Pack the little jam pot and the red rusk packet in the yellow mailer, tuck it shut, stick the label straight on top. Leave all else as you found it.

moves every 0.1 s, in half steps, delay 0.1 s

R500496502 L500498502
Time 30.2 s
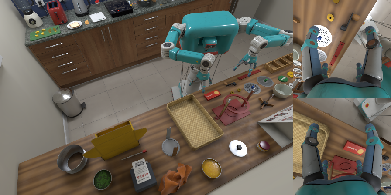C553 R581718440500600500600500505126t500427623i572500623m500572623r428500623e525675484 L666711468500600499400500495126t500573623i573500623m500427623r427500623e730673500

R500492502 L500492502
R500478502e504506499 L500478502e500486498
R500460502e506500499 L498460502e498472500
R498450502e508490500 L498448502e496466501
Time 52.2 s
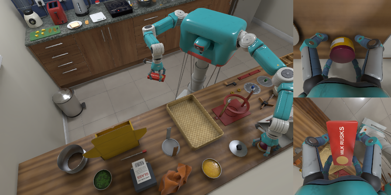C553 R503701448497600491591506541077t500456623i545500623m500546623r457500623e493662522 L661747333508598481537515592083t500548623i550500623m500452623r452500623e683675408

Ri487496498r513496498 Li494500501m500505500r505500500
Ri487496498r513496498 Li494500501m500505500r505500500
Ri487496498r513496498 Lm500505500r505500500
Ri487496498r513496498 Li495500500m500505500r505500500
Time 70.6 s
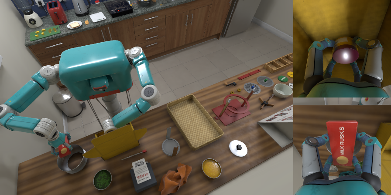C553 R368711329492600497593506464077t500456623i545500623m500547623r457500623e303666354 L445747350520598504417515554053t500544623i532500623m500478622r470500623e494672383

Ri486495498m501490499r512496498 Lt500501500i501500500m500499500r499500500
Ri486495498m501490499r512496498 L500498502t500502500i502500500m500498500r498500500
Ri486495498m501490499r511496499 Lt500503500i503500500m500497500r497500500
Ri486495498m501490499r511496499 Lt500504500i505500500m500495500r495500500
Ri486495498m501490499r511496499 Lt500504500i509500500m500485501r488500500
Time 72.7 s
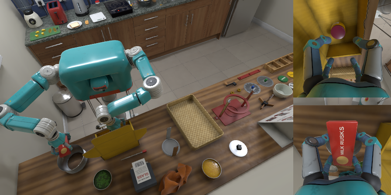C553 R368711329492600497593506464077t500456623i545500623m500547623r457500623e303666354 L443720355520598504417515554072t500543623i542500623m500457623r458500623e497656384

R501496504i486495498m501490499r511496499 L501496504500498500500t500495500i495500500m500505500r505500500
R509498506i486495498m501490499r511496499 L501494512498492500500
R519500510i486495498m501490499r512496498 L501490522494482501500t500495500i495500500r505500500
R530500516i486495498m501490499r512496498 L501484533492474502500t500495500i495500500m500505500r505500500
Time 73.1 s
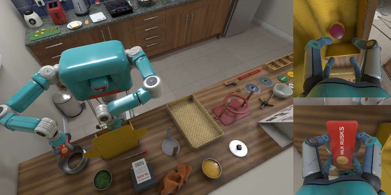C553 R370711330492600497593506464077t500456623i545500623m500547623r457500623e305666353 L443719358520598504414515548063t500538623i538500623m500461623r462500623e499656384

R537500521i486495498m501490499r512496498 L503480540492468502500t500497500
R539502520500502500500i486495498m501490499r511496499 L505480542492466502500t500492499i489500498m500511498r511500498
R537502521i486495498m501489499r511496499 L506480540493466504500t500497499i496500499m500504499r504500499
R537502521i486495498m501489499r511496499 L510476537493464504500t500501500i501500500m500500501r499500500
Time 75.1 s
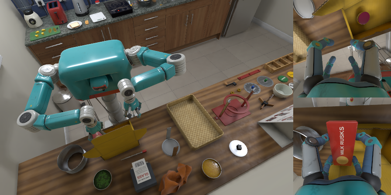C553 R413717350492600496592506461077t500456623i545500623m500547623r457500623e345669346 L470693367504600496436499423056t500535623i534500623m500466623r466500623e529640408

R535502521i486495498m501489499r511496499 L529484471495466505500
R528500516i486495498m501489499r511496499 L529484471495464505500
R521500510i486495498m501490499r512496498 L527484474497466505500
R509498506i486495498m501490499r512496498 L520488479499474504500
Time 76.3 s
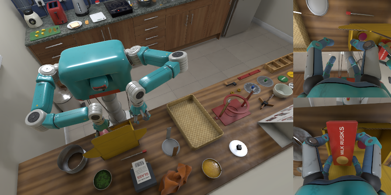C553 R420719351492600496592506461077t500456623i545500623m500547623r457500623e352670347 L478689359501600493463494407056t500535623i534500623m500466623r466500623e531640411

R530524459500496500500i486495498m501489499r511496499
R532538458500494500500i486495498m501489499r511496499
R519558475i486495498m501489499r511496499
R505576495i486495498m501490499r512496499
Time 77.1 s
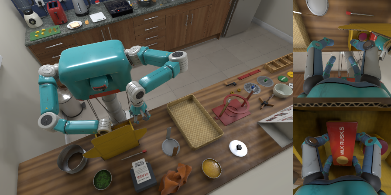C553 R426745343492600497593506464077t500456623i545500623m500547623r457500623e359683351 L478689359501600493463494407056t500535623i534500623m500466623r466500623e531640411

R498522502i486495498m501489499r511496499
R498514502i486495498m501489499r511496499
R500506502i486495497m501489498r512496498
Rt500508499i487495498m501490499r512496498
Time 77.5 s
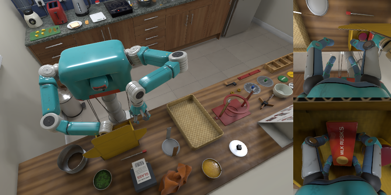C553 R426748343493600496593506464077t500456623i545500623m500546623r457500623e359685352 L478689359501600493463494407056t500535623i534500623m500466623r466500623e531640411

Ri487495498m501490499r512496498
Ri487495498m501490499r511496498
Rt500506499i491497499m501493499r508497499
Rt500502500i497499500m500498500r502499500
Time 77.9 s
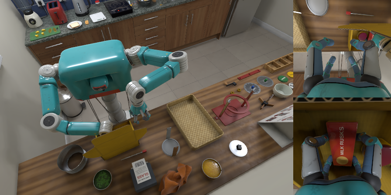C553 R426748343493600496593506464078t500456623i545500622m500547622r457500623e359685352 L478689359501600493463494407056t500535623i534500623m500466623r466500623e531640411

Rt500499500i501500500m500501500r499500500
Rt500498500i502500500m500502500r498500500
Rt500497500i503500500m500503500r497500500
Rt500495500i504500500m500505500r495500500
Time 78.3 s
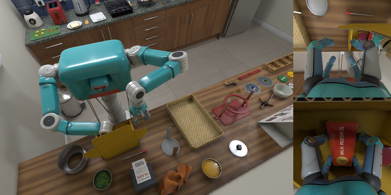C553 R426748343493600496593506464082t500453623i547500622m500548622r454500623e359685352 L478689359501600493463494407056t500535623i534500623m500466623r466500623e531640411

Rt500490500i511500501m500511501r488500500
Rt500490500i513500501m500513501r489500500
Rt500495500i513500501m500513501r493500500
Ri511500500m500510500r498500500
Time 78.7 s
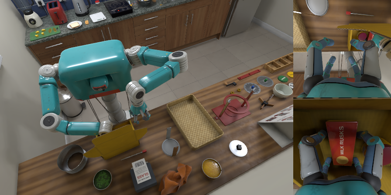C553 R426748343493600497593505464103t500443623i553500623m500560624r444500623e359685352 L478689359501600493463494407056t500535623i534500623m500466623r466500623e531640411

Ri511500499
Rm500501499r501500500
R499500504m500494500
R499488504i507500499m500492500
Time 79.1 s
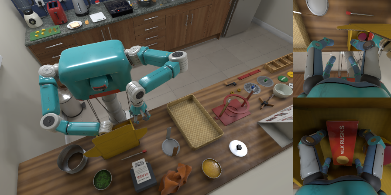C553 R426748343493600497593505464105t500444623i560500623m500562623r444500623e359685352 L478689359501600493463494407056t500535623i534500623m500466623r466500623e531640411

R498470502i503500500m500492500
R498438500i495500501e498466490
R498414502i493500501m500499500e495450487
R497402507i493500500
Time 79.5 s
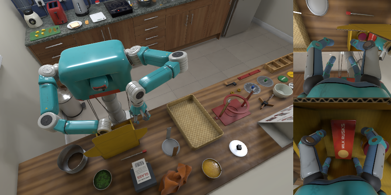C553 R426737343492600496593506464098t500444623i560500623m500555623r444500623e358678350 L478689359501600493463494407056t500535623i534500623m500466623r466500623e531640411

R493404516
R489424525i498500500
R487450527
R492476518
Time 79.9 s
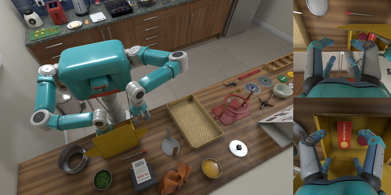C553 R424721347492600496593506464098t500444623i556500623m500556623r444500623e356670348 L478689359501600493463494407056t500535623i534500623m500466623r466500623e531640411

R497492507
hold
hold
R498498502 L497496503 B498501500
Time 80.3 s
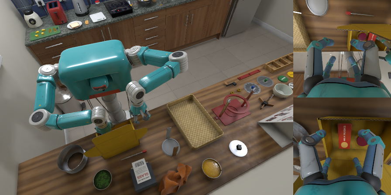C553 R424720348492600496593506464098t500444623i556500623m500556623r444500623e356670348 L478689359501600493463494407056t500535623i534500623m500466623r466500623e531640411

B489501500
B477501500
B471500507
B476499510
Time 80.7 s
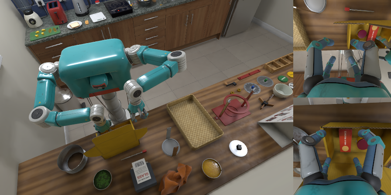C553 R419720358492600496592506462098t500444623i556500623m500556623r444500623e352670357 L473688369501600493462494408056t500535623i534500623m500466623r466500623e529639417

L502500498
hold
hold
hold
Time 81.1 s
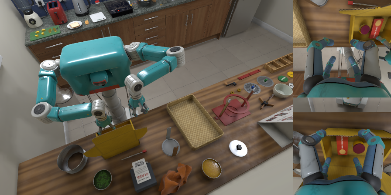C553 R422721358492600497593506464098t500444623i556500623m500556623r444500623e353670359 L476690369501600494463495407056t500535623i534500623m500466623r466500623e529640422

R496492511
hold
hold
hold
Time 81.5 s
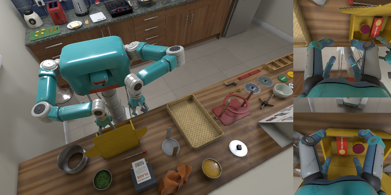C553 R422720359492600496593506464098t500444623i556500623m500556623r444500623e353670359 L475689370501600493463494407056t500535623i534500623m500466623r466500623e529640422

hold
hold
R493486495500492500500t500505500i495500500m500495500r504500500 L500476500 B500500500
R485474489502482500500t500512500i488500500m500488500r511500500 L501454496
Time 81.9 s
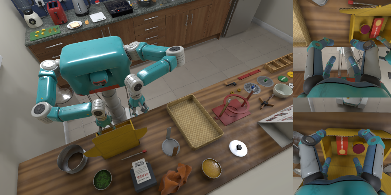C553 R421718358492600496595506468094t500446623i554500623m500554623r446500623e353670359 L476686370501600493463494407056t500535623i534500623m500466623r466500623e529639422

R477460487502472498500i488500500m500488500r511500500 L506440478500498500500
R470450486502466498500t500508500i488500500m500488500r511500500 L511444455
R470446482502464500500t500504500i488500500m500488500r512500500 L518466433500498500500
R471448480502464500500t500503500i494500500m500494500r511500500 L522494422
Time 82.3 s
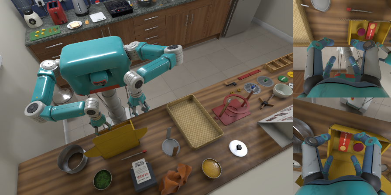C553 R415708354495600496600505493070t500457623i540500623m500540623r459500623e346665357 L478677358501600494465494407056t500535623i534500623m500466623r466500623e524636418

R471448480502462500500t500504500i495500500m500495500r505500500e471462496 L520528432
R469448478500462500500t500504500i496500500m500496500r504500500e463452498 L514554452498498498500
R469450478500464498500t500505500e463460500 L508558478
R471450478500464498500t500505500e467472501 L501544496
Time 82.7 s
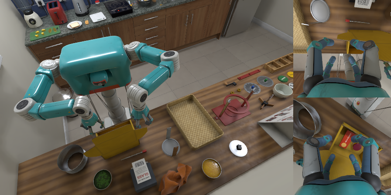C553 R409699350497600495598504518062t500461623i536500623m500536623r464500624e339656357 L481686349501600493466494406056t500535623i535500623m500466623r466500623e521641413

R470454474502464500500t500502499i497500499m500497499r504500499e472480502 L498526502
R469454468502464500500t500506499i491500498m500491498r509500498 L500504502
R470460464500464500500t500502500i499500500m500499500r500500499
R471466459498462498500i502500501m500502501r498500501e476478503 L499496504
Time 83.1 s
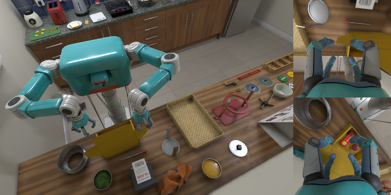C553 R401689342499600495588503547052t500466623i531500622m500531622r469500622e333652357 L481690349501600493466494406056t500535623i535500623m500466623r466500623e521643413

R473476453500462498500i504500501r496500501e480474504
R477484448500462500500e483480506
R482494445500464500500r499500500
R488498443498464498500
